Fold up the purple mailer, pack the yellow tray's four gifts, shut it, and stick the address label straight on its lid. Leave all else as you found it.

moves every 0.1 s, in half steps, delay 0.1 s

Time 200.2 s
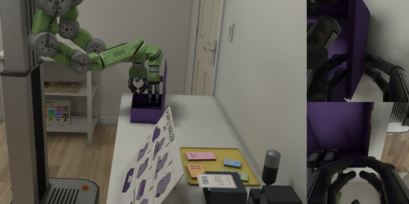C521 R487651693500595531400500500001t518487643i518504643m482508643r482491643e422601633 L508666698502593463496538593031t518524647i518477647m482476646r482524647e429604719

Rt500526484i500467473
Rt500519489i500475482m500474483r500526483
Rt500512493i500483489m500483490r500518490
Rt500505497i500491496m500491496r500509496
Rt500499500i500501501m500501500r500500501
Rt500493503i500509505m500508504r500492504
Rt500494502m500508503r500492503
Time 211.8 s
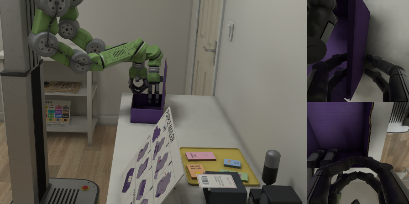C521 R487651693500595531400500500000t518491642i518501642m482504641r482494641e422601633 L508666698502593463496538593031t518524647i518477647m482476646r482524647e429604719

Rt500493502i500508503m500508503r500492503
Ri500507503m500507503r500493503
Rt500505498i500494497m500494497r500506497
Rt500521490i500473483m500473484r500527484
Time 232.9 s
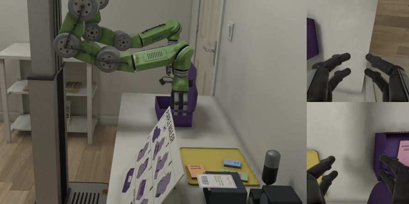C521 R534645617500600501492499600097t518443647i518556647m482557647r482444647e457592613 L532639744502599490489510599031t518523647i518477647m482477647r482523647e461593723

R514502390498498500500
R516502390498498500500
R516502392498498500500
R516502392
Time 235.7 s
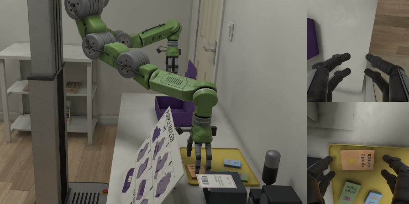C521 R546664534500600500487500599103t518440647i518560647m482560647r482440647e484586577 L532639744502599490489510599031t518523647i518477647m482477647r482523647e461593723

R498522502
hold
hold
R496502502t500504500i500498500m500498500r500502500
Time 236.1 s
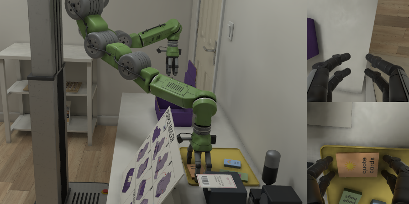C521 R547670534500600500488500599103t518440647i518560647m482560647r482440647e485587576 L532639744502599490489510599031t518523647i518477647m482477647r482523647e461593723

Rt500509500i500492500m500493500r500508500
Rt500512500i500489500m500489500r500511500
Ri500488500m500489500r500512500
Rt500505500i500488500m500488500r500512500
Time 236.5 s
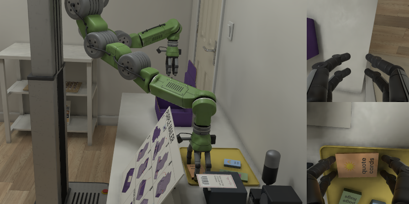C521 R547670534500600500488500599091t518448647i518555647m482556647r482445647e485587576 L532639744501599490489510599031t518523647i518477647m482477647r482523647e461593723

Rt500498500m500492500r500508500
Rt500514500i500469498m500471498r500528498
Rt500531496i500451489m500452490r500548489
Rt500537494i500446485m500447486r500555485
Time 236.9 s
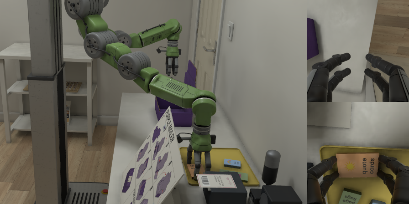C521 R547670534500600500488500599082t518450647i518549646m482549647r482450646e485587576 L532639744502599490489510599031t518523647i518477647m482477647r482523647e461593723

Rt500536493
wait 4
R498496502
R498460504
R498422508
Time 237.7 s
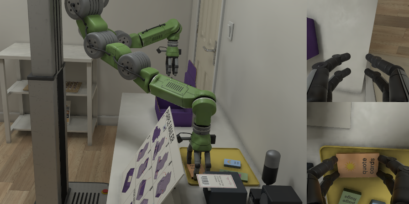C521 R546669535500600500488500599081t518452647i518549646m482548647r482451647e485587577 L532639744501599490489510599031t518523647i518477647m482477647r482523647e461593723

R493416530500502500500
R487432558
R484454582
R484466596e469516555
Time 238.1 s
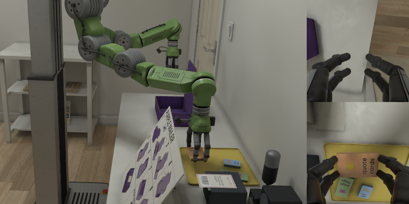C521 R545654543501600500489501599081t518452647i518549646m482548647r482451647e480587582 L532639744501599490489510599031t518523647i518477647m482477647r482523647e461593723

R482474604500502502500e467516555
R482478604e467514553
R482480606e469506549 Le502500500
R482482606502502500500
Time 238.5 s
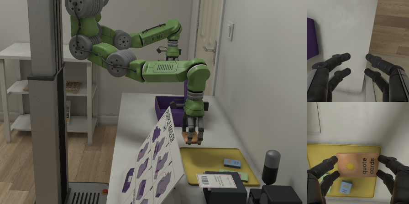C521 R542649564501600499489501599081t518452647i518549646m482548647r482451647e472590594 L532639744501599490489510599031t518523647i518477647m482477647r482523647e461592723

R482484606
R482488606
R484490606504502502500
R482494606
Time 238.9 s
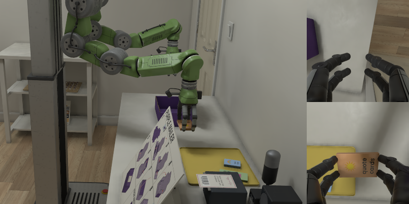C521 R539646587501600499491501600081t518452647i518549646m482548647r482451647e464591604 L532639744501599490489510599031t518523647i518477647m482477647r482523647e461592723

R484494606
R484496608 L498498500
R484498608502502500500
R486498608
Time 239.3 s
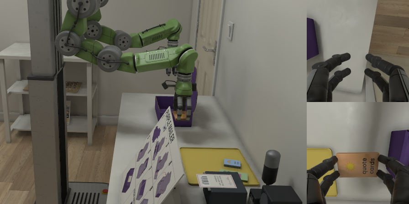C521 R535645609500600499491501600081t518452647i518549646m482548647r482451647e459590611 L532639744501599490489510599031t518523647i518477647m482477647r482523647e461592723

R490500606
R492502606
R496502606
R498502606
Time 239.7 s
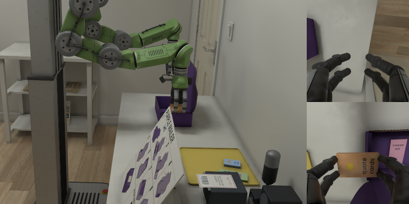C521 R534646632500600499492501600081t518452647i518549646m482548647r482451647e458589616 L532639745501599490489510599031t518523647i518477647m482477647r482523647e461592723

R498504606
R498504606
R498504606
R498502598
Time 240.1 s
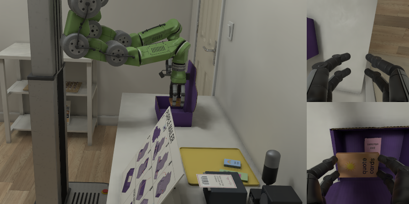C521 R534647655500600499492501600081t518452647i518549646m482548647r482451647e462588624 L532639745501599490489510599031t518523647i518477647m482477647r482523647e461592723

R497502562
hold
hold
R498498496
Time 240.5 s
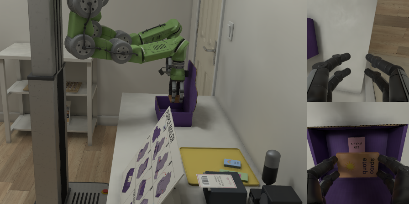C521 R534648666500600500492500600081t518452647i518549646m482548647r482451647e465586630 L532639745501599490489510599031t518523647i518477647m482477647r482523647e461592723

hold
hold
R498498496
L498498498
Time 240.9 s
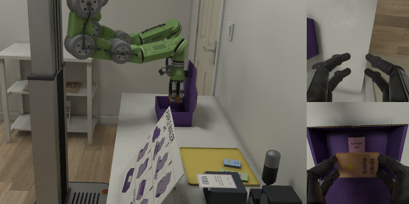C521 R534648666500600500492500600081t518452647i518549646m482548647r482451647e465586629 L532639745501599490489510599031t518523647i518477647m482477647r482523647e461592723

R498498496
hold
hold
hold
R498536498
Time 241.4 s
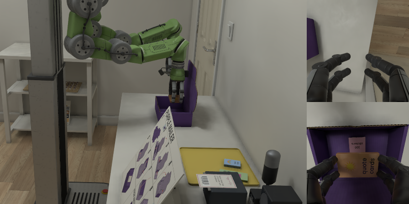C521 R534647665500600500492500600081t518452647i518549646m482548647r482451647e465586629 L532639744501599490489510599031t518523647i518477647m482477647r482523647e461592723

R498574498
R498584496e504538502
R500574498
R498554498
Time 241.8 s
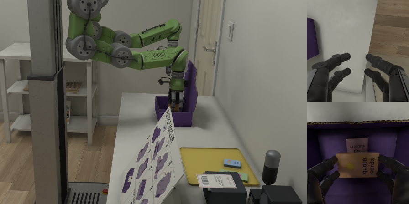C521 R534661665499600500492500600081t518452647i518549646m482548647r482451647e466591629 L532639744502599490489510599031t518523647i518477647m482477647r482523647e461593723

R498532498500500498500t500526497i500458491m500459492r500542491
R498514498t500509500i500485500m500486500r500515500
Rt500499500i500501500m500501500r500499500 L498498498
Rt500499500i500501500m500501500r500499500
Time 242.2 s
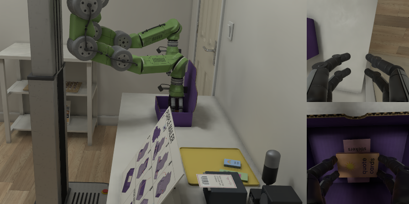C521 R534668665500600500492500600083t518450647i518549647m482549647r482450647e466594630 L532639745502599490489510599031t518523647i518477647m482477647r482523647e461593723

Rt500499500i500501500m500501500r500499500
Rt500498500i500502500m500502500r500499500
Rt500495500i500505500m500505500r500495500
Rt500490500i500510500m500510500r500490500
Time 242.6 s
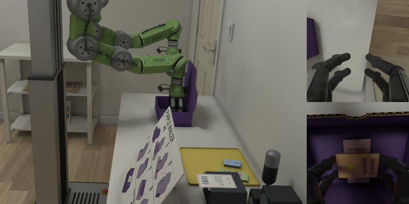C521 R534668665500600500492500600088t518448647i518552646m482552647r482448647e466594630 L533639744501599490489510599031t518523647i518477647m482477647r482523647e461593723

Rt500493500i500507500m500508500r500493500
hold
Rm500501500
hold
hold
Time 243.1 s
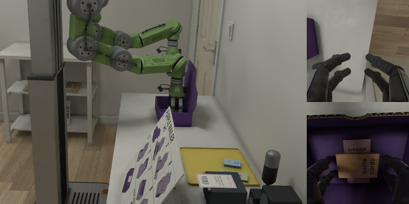C521 R534668665500600500492500600103t518440647i518560647m482560647r482440647e466594630 L532639744501599490489510599031t518523647i518477647m482477647r482523647e461593723

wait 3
R498492498
R498454498
R498414498
R498404486
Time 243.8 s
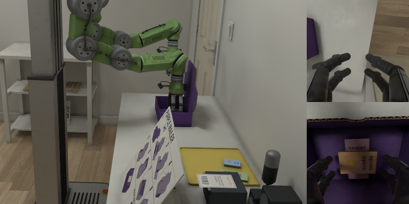C521 R534661665501600500492500600103t518440647i518560647m482560647r482440647e465593629 L533639744501599490489510599031t518523647i518477647m482477647r482523647e461593723

R497418470
R497442446
R497464422
R496484402
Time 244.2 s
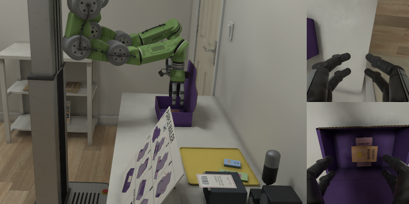C521 R534646657501600500492500600103t518440647i518560647m482560647r482440647e463588626 L532639745501599490489510599031t518523647i518477647m482477647r482523647e461593723

R496494394
R496498390
R498498390t500503500i500497500m500498500r500503500
R506498392498502500500t500509500i500492500m500492500r500508500
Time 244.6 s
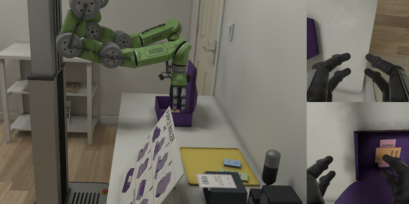C521 R533645635500600501492499600103t518440647i518560647m482560647r482440647e458588619 L532639744501599490489510599031t518523647i518477647m482477647r482523647e461593723

R514500394498506500500t500512500i500488500m500488500r500512500
R520502396498512500500i500488500m500488500r500512500
R528500397498518500500t500505500i500488500m500488500r500512500
R534500399498520500500t500503500i500495500m500495500r500505500
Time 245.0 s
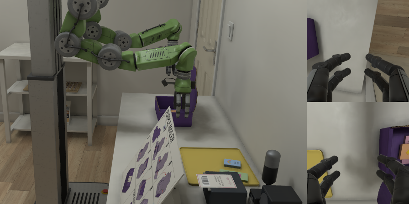C521 R537645612500600501498499600079t518452647i518547647m482548647r482453647e459589613 L532639744502599490489510599031t518523647i518477647m482477647r482523647e461593723

R538502401498520500500t500505500i500495500m500495500r500505500
R540502401498520500500t500507500m500496500r500503500
R542502399498520498500t500505500i500486499m500486499r500514499
R542502399498520498500t500500499i500498500m500498500r500502500
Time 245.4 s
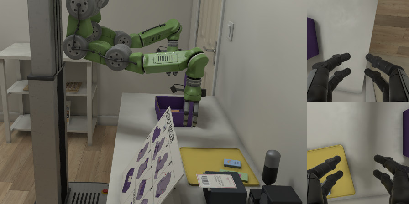C521 R545646591499600501513500599066t518458647i518541647m482541647r482459647e468587606 L533639744502599490489510599031t518523647i518477647m482477647r482523647e461593723

R542502401498520498500t500501500
R542502401498520498500t500501500
R542502401498520498500i500503500r500497500
R542502401498520498500
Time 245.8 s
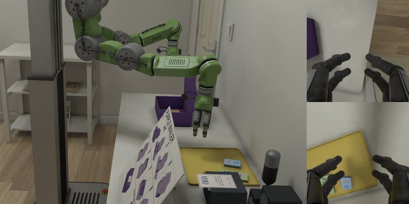C521 R554647569499600501527500596063t518459647i518539647m482539647r482461647e480584596 L533639744502599490489510599031t518523647i518477647m482477647r482523647e461593723

R540500407498520498500
R523498442
R508496480
hold
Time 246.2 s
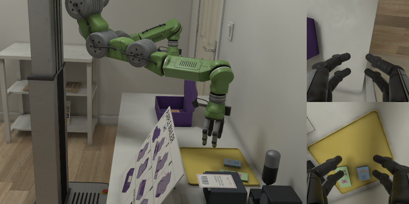C521 R561648553499600501537499593064t518460647i518540646m482540647r482460646e491577585 L533639744501599490489510599031t518523647i518477647m482477647r482523647e461593723

R498496504498502498500
hold
hold
hold
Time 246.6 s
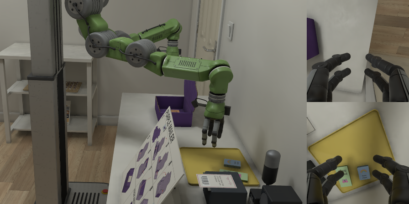C521 R561647554500600500538500593064t518460647i518540646m482540647r482460646e490577586 L532639744502599490489510599031t518523647i518477647m482477647r482523647e461593723

hold
R498498502
R498498504
hold
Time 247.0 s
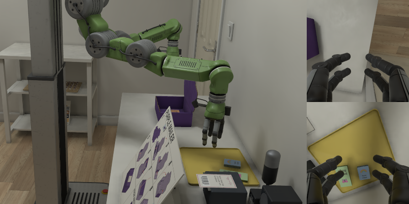C521 R561648554500600500538500593064t518460647i518540646m482540647r482460646e490577586 L533639744501599490489510599031t518523647i518477647m482477647r482523647e461593723

hold
hold
B500497502
B500487506
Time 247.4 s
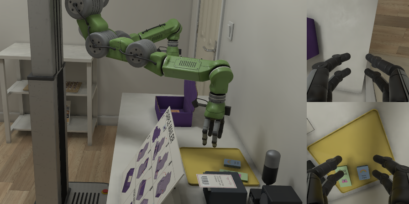C521 R561648554500600500538500593064t518460647i518540646m482540647r482460646e491577586 L532639744501599490489510599031t518523647i518477647m482477647r482523647e461593723

B500474512
B500462519
B500453523
B500447526
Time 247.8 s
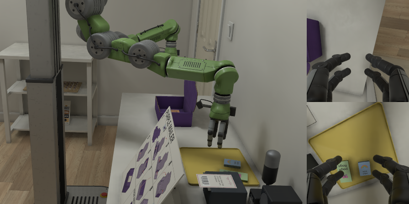C521 R566647549500600500534500594064t518460647i518540646m482540647r482460646e493577579 L529639738502599490485511598031t518523647i518477647m482477647r482523647e459593715

B500445526
B500447526
B500454523
B500463518
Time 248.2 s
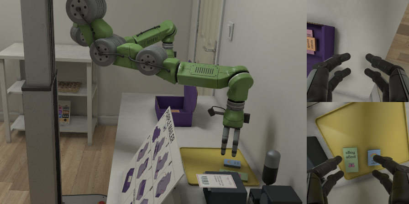C521 R575648537500600500527500596064t518460647i518540646m482540647r482460646e500577563 L524639722503600490477510597031t518523647i518477647m482477647r482523647e456593696

B500476512
B500489506
hold
hold
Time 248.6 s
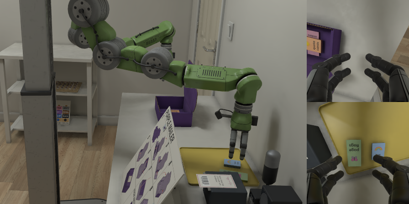C521 R579648533500600500524500597064t518460647i518540646m482540647r482460646e504577555 L523639717503600491474510596031t518523647i518477647m482477647r482523647e455593686

hold
hold
hold
hold
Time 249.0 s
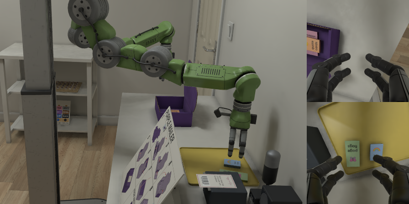C521 R579647535500600500524500597064t518460647i518540646m482540647r482460646e504577555 L522639718503599490474510596031t518523647i518477647m482477647r482523647e455593687

hold
hold
hold
R493538493t500502500i500497500m500497500r500503500
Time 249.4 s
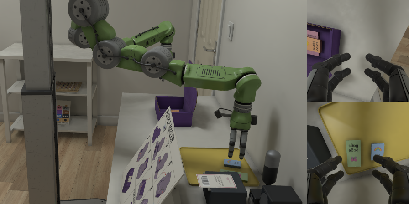C521 R579648534500600500524500597064t518460647i518540646m482540647r482460646e504577555 L522639718503599490474510596031t518523647i518477647m482477647r482523647e455593686

R489578484500502500500t500506499i500491499m500491499r500509499
R487592482t500501500i500499500m500499500r500501500
R491580484m500502500
R493560491
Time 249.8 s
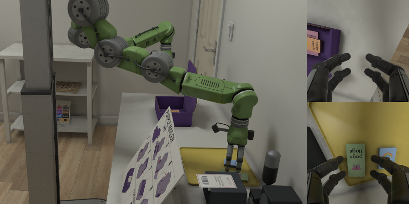C521 R577663531499600501525500597057t518463646i518536646m482535646r482464646e505581553 L522639718503599490474510596031t518523647i518477647m482477647r482523647e455593686

R496540497
R498520502i500501500r500499500
Rm500501500
Rt500506500i500494500m500495500r500506500
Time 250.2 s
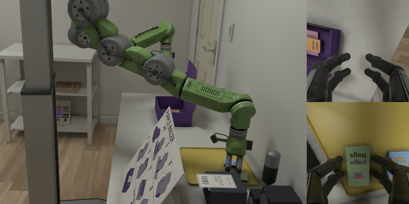C521 R577670530500600500525500597060t518461647i518538646m482538646r482462646e507583552 L522639718503599490474510596031t518523647i518477647m482477647r482523647e455593686

Rt500511500i500489500m500489500r500512500
Rt500512499i500488500m500488500
Rt500501499i500496500m500496500r500504500
Rt500513496i500481495m500482495r500518495
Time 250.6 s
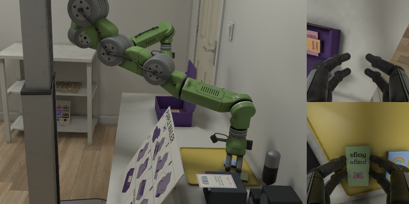C521 R577670530500600500525500597046t518469647i518532647m482532647r482469647e507583552 L522639718503599490474510596031t518523647i518477647m482477647r482523647e455593686

Rt500527490i500463485m500463485r500536485
Rt500536484i500452475m500452475r500548475
Rm500453476r500546476
Rr500545477
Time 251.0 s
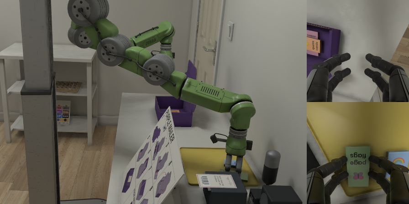C521 R577670530500600500525500597042t518472645i518530645m482530645r482472645e507583552 L522639718503599490474510596031t518523647i518477647m482477647r482523647e455593686

hold
R494502499t500532486r500544478
hold
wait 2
R494480501
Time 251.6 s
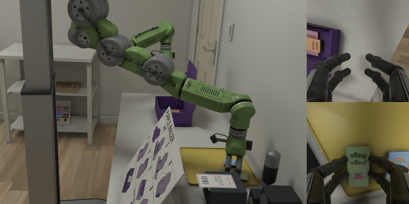C521 R577670530500600500525500597040t518473645i518529645m482529645r482473645e507584552 L522639718503599490474510596031t518523647i518477647m482477647r482523647e455593686

R493440503
R491416519
R477424543500496500500
R465448565500492500500
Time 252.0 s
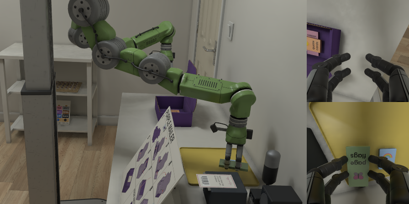C521 R576658533501600500524500597040t518473645i518529645m482529645r482472645e503583554 L523639718503599490474510596031t518523647i518477647m482477647r482523647e455593686

R458464582500490502500
R454476594500488502500
R453480597502488502500
R451482597502488502500
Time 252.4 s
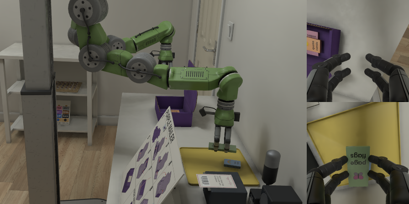C521 R567651550501600499517501599040t518473645i518529645m482529645r482472645e492586563 L522639718503599490474510596031t518523647i518477647m482477647r482523647e455593686

R451482597502488502500
R451484597502490502500
R451486597502490502500
R451488595502490502500
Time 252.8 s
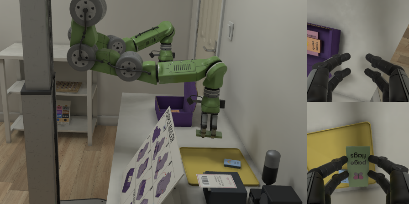C521 R557648571501600499509501600040t518473645i518529645m482529645r482472645e481587571 L522639718503599490474510596031t518523647i518477647m482477647r482523647e455593686

R451490597502490502500e463504526
R451492597502490502500e467506525
R451494597502490500500
R451496597502490500500
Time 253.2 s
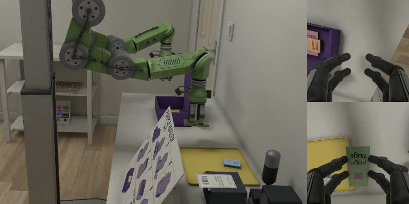C521 R548646591501600499502501600040t518473645i518529645m482529645r482472645e472588577 L522639718503599490474510596031t518523647i518477647m482477647r482523647e455593686

R451498597502490502500e480502523
R455498598502490502500e490510525 Le502500500
R461498601502490500500
R468500602502492500500
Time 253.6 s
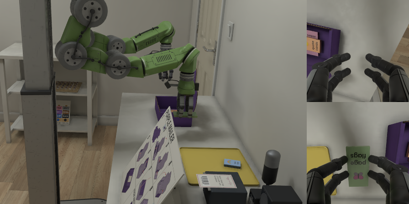C521 R538645612501600499495501600040t518473645i518529645m482529645r482472645e467589582 L522639718503599490474510596031t518523647i518477647m482477647r482523647e455593686

R475502601
R481504602
R486504605
R490504606
